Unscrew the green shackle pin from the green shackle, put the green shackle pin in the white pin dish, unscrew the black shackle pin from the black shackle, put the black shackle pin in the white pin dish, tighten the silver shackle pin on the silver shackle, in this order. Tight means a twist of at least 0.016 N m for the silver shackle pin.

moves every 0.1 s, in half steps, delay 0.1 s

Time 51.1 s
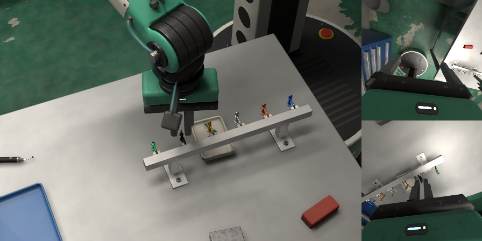C555 R494708393500600500400500505011e439617460 L623646408500600500412500453110e682607479

R499498503499610498500e510486493
R502496504500608500500
R502498504500610500500
R501498502500608500500
R501498502500608500500
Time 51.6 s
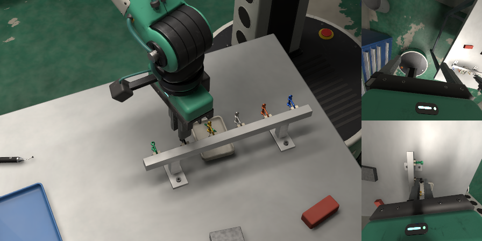C555 R494708393500600500455500589011e441613460 L623646408500600500412500453110e682606479

R501496502500608500500e512482492
R502498504500610500500
R501496502500610500500
R501496502499610498500e514478493
R499498503499608498500
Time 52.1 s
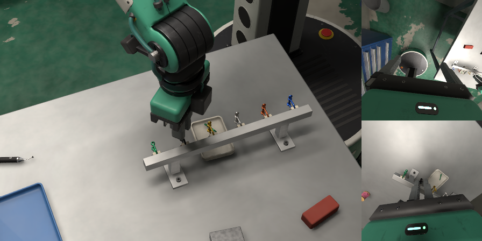C555 R494708393500600500554500584011e444608459 L623646408500600500412500453110e682607479

R502498504500608500500
R502498504500610500500e524472486
R501498502500610500500
R501496502500608500500e529468486
R502496504499608498500
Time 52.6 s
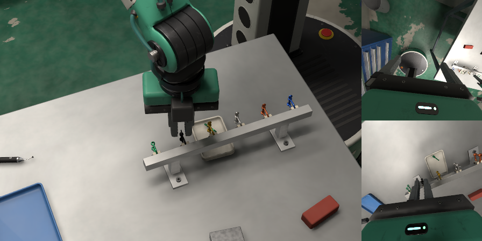C555 R494708393500600500600500495011e450599457 L623646408500600500412500453110e682606479

R502498504499610498500e535466485
R501498502500610500500
R501496502500608500500
R501498502499608498500e549462481
R499498503500610500500e550464480
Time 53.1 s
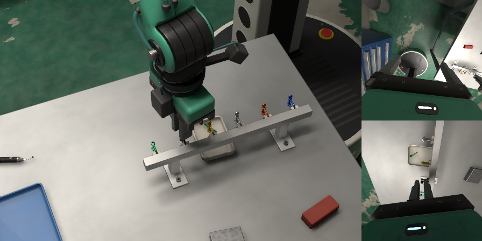C555 R494708393500600500546500411011e460589453 L623646408500600500412500453110e682606479

R501496502498610501500e533480486
R502498504498608501500
R500498504499608498500
R501496502499600498500
R501496502500562500500
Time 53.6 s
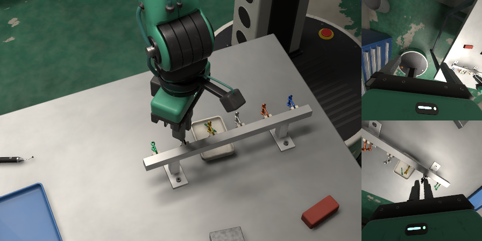C555 R494708393500600500438500422011e475579449 L623646408500600500412500453110e682606479

R501498502
R501498502500502500500
R499498503500500500489
hold
hold
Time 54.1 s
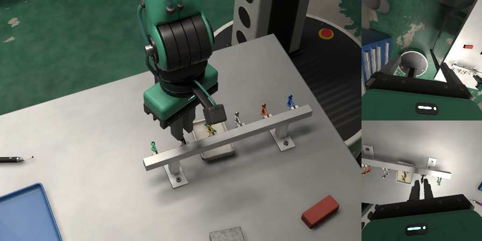C555 R494708393500600500425500434004e477578448 L623646408500600500412500453110e682606479

hold
R502498504500492500500
R502498504500454500500e479512503
R502496504500416500500
R502496504500398500500
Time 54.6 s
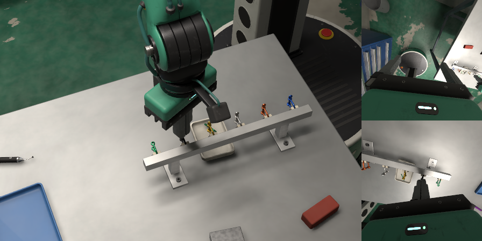C555 R494708393500600500435500424001e475579449 L623646408500600500412500453110e682607479

R502496504500394500500e438542514
R502496504500394500500
R502496504500394500500e448544512
R502496504500394500500
R502496504502394499500e456546510
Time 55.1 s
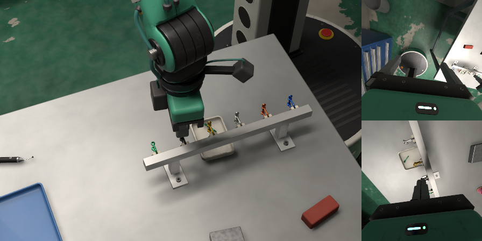C555 R494708393499600500528500404001e460589454 L623646408500600500412500453110e682606479

R502496504502396499500
R502496504500394500500e466540508
R502496504500394500500
R502496504500396500500e473536504
R502496504500396500500
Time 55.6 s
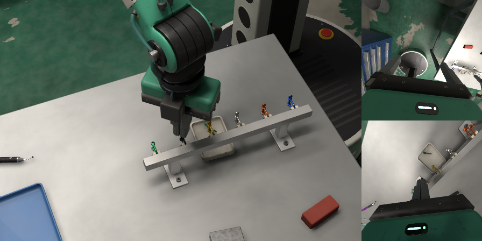C555 R494708393500600500599500483001e448602457 L623646408500600500412500453110e682606479

R502496504500394500500
R502496504500394500500e483530502
R502496504500394500500
R502496504501394502500
R502496504501394502500
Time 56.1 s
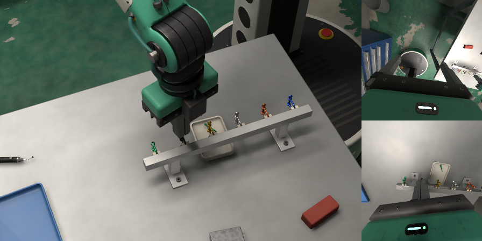C555 R494708393500600500574500567001e444608459 L623646408500600500412500453110e682606479

R502496504500396500500e491520500
R502496504500396500500
R502496504500396500500
R502496504500396500500
R500496504500394500500
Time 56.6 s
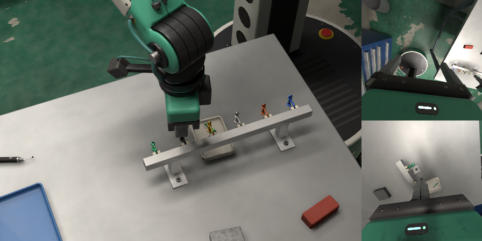C555 R494708393500600500472500596001e440615460 L623646408500600500412500453110e682606479

R500496504500396500500e494514501
R500496504500396500500
R500496504500396500500
R500496504500394500500
R500496504500396500500
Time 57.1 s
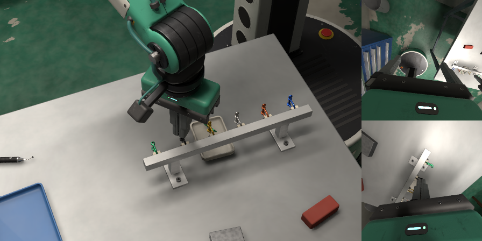C555 R494708393500600500407500537001e439618460 L623646408500600500412500453110e682606479

R500496504500396500500e497510499
R500496504500402500511
R500496504500440500500
R500496504500478500500
hold
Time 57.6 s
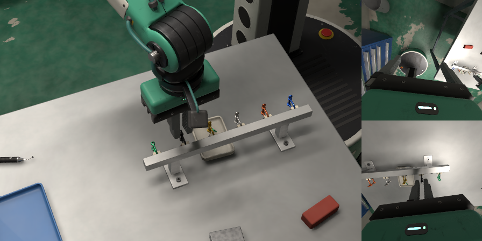C555 R494707393500600500411500454011e438620461 L623646409500600500411500453110e682607479

hold
hold
hold
R501498502500548500500
R501498502500594500500
R501498502500608500500
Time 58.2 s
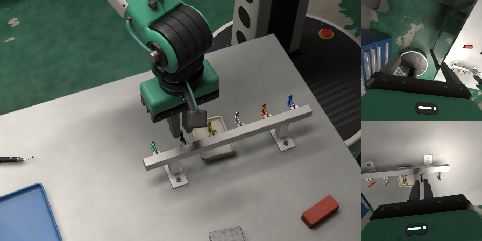C555 R494708393500600500406500466011e438620461 L623646408500600500412500453110e682607479

R501496502500608500500
R501496502500608500500e505488496
R501498502498610501500
R500498504500610500500
R502498504499608498500
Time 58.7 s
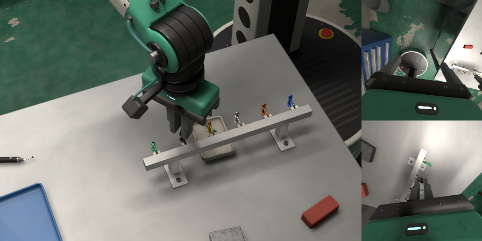C555 R494708393500600500423500564011e440616460 L623646408500600500412500453110e682606479

R501498502500608500500
R501498502500608500500e511484490
R501496502500610500500
R502496504500610500500
R501498502499608498500
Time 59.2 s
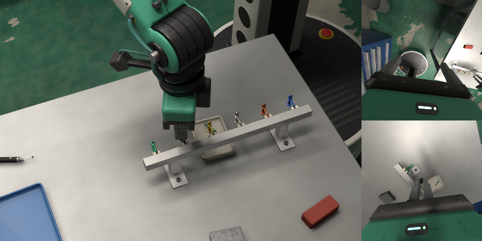C555 R494708393500600500527500596011e442611459 L623646408500600500412500453110e682606479

R499498503499610498500e513480494
R500498504500610500500
R502496504500608500500
R501496502500608500500e517478490
R501498502499610498500
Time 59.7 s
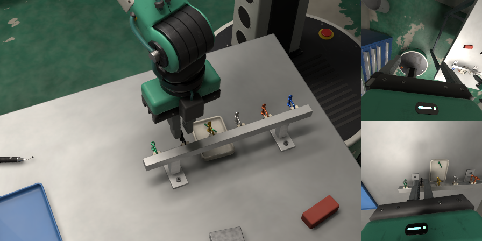C555 R494708393500600500594500535011e445606458 L623646408500600500412500453110e682606479

R501498502499610498500e523472489
R502498504499608498500
R501496502500608500500
R501496502500610500500e534466484
R501498502499610498500
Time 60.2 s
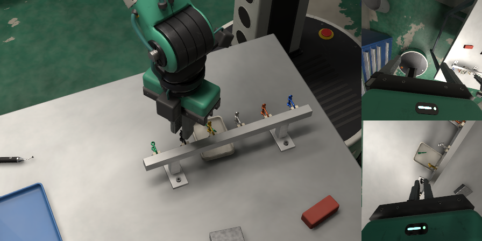C555 R494708393500600500577500436011e452597456 L623646408500600500412500453110e682606479

R502498504499608498500e541464483
R502498504500608500500
R501498502500608500500
R501496502499608498500e555464480
R499496503499602498500
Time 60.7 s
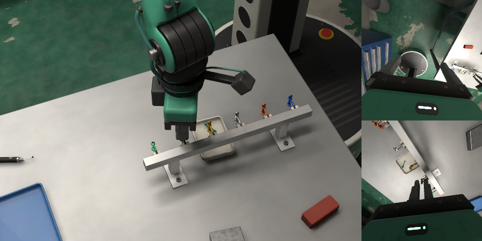C555 R494708393500600500483500401011e464586452 L623646408500600500412500453110e682606479

R501496502498564501500
hold
R501498502500502500500
R500498504500500500488
hold
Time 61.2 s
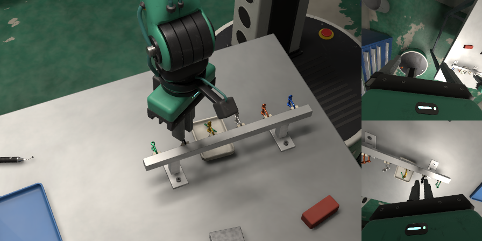C555 R494708393500600500438500421011e472581449 L623646408500600500412500453110e682606479

hold
R502498504
R502498504500492500500
R502498504502454499500
R502498504502412499500
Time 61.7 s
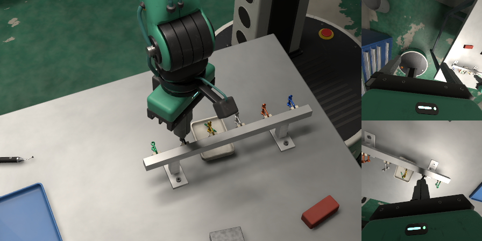C555 R494708393500600500440499420000e472581450 L623646408500600500412500453110e682606479

R502498504500394500500e443544514
R502498504500388500500
R501498502500388500500e450546511
R501496502500390500500
R501496502500390500500e460544508
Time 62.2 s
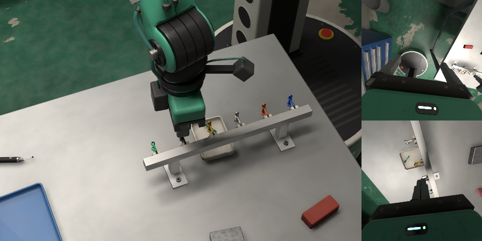C555 R494708393500600500531500405000e458591454 L623646409500600500412500453110e682606479

R501496502500392500500
R500496500500392500500e468542507
R500496500500390500500
R500496500500390500500e475536503
R502496499500390500500
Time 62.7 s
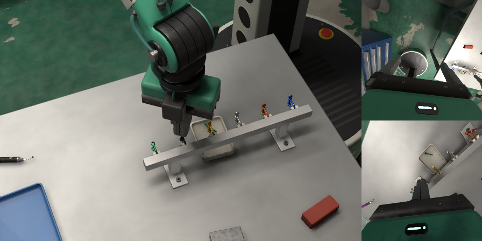C555 R494708393500600501599500490000e447604458 L623646409500600500412500453110e682606479

R502496499500392500500
R502496499497390499500e483528506
R503496501497390499500
R503496501498392501500
R503496501500390500500e488524499
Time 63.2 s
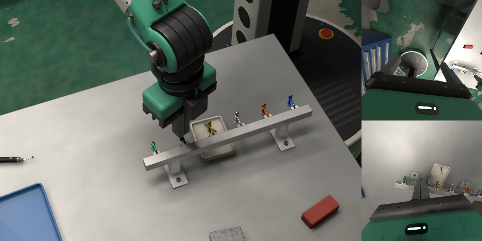C555 R494708393500600500567500574000e443609459 L623646408500600500412500453110e682607479

R503496501500390500500
R503496501500392500500
R504496503500392500500
R504496503497392499500
R504496503499390498500e496514500
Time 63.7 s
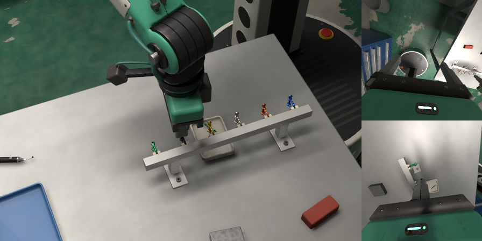C555 R494708393499600501469499595000e440615460 L623646408500600500412500453110e682606479

R504496503500390500500
R502496504500392500500
R502496504500392500500
R502496504500392500500
R502496504500390500500
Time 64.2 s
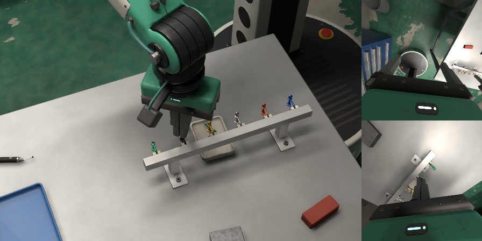C555 R494708392499600500401499510000e438619460 L623646408500600500412500453110e682607479

R500496504500398500511
R500496504500438500500
hold
hold
hold
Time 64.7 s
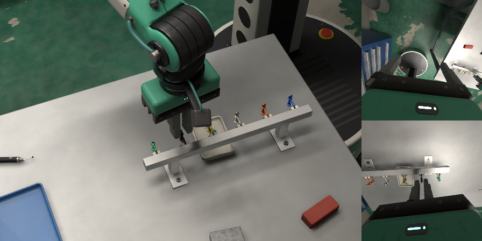C555 R494707393500600500412500453011e438621461 L623646409500600500412500453110e682606479

R501498502500500500500
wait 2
R502498504500546500500e503492496
R502498504499594498500
R499498503499608498500
R501498502500608500500
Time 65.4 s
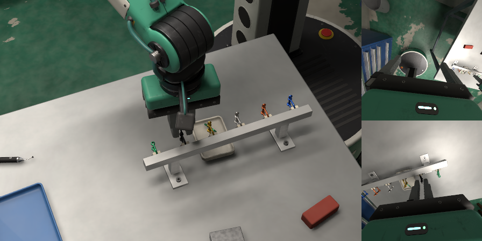C555 R494708393500600500401500486011e438619461 L623646408500600500412500453110e682606479

R501496502500608500500
R501496502500610500500
R500498504500608500500
R502498504500610500500e509488491
R501496502499610498500
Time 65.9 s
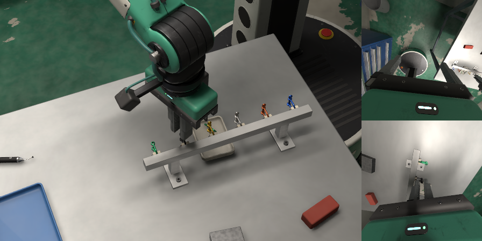C555 R494708393500600500438500578011e439616460 L623646408500600500412500453110e682607479

R501498502499608498500
R499498503500608500500
R501498502500610500500
R501496502500610500500e512482492
R502496504500610500500
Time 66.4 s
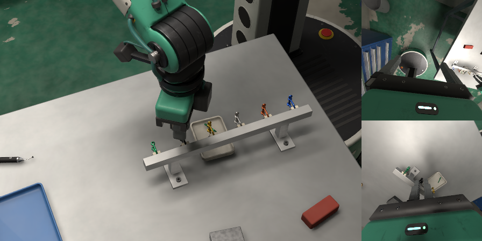C555 R494708393500600500537500593011e442612459 L623646408500600500412500453110e682607479

R502496504499608498500
R502498504499610498500
R499500503500608500500e519476489
R499498503500608500500
R501496502500610500500
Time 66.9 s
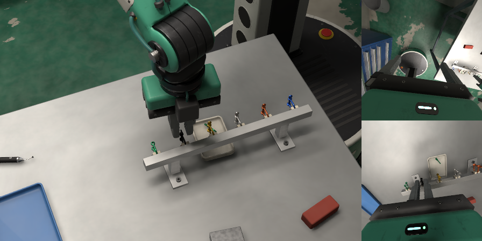C555 R494708393500600500599500515011e446605458 L623646409500600500412500453110e682607479

R504496503499610498500e523472489
R501498502499608498500
R501498502499608498500
R501498502500608500500e533462486
R500498504500608500500
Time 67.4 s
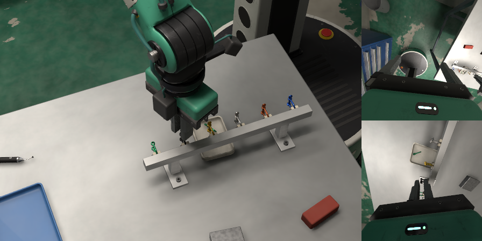C555 R494708393500600500562500421011e452597456 L623646408500600500412500453110e682607479

R502496504500610500500
R501498502499610498500e549462481
R501498502497608499500
R501496502500600500500
R501496502500562500500
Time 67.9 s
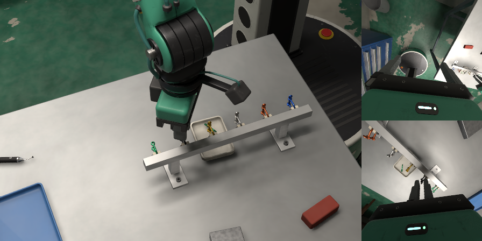C555 R494708393500600500463500407011e466585452 L623646408500600500412500453110e682607479

R499498503500522500500
hold
R502498504500498500489
hold
hold
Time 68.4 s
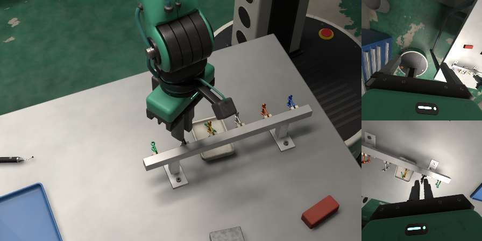C555 R494708393500600500439500421008e469582450 L623646408500600500412500453110e682606479

R500498504500500500500
R500498504500492500500
R500496504500454500500
R500496504500412500500e454534511
R500496504500394500500
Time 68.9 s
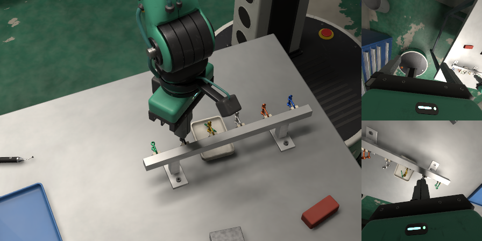C555 R494708393500600500451500413001e467584451 L623646408500600500412500453110e682607479

R499496503500392500500e450546511
R499496503500390500500
R501496502500390500500e459544507
R500496500500390500500
R500496500498392501500
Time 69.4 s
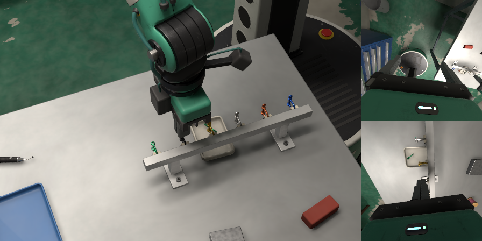C555 R494708393500600500550500414001e454595455 L623646409500600500411500453110e682606479

R500496500498392501500e474538506
R500496500500390500500
R500496500500390500500e480534501
R500496500498392501500
R502496499498392501500
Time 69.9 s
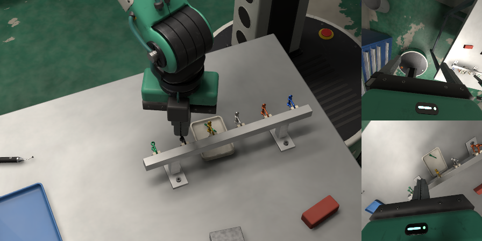C555 R494708393500600501600500501001e446605458 L623646408500600500412500453110e682607479

R502496499498390501500
R502496499497392499500e487524502
R503496501499392498500
R503496501500392500500
R504496500498390501500
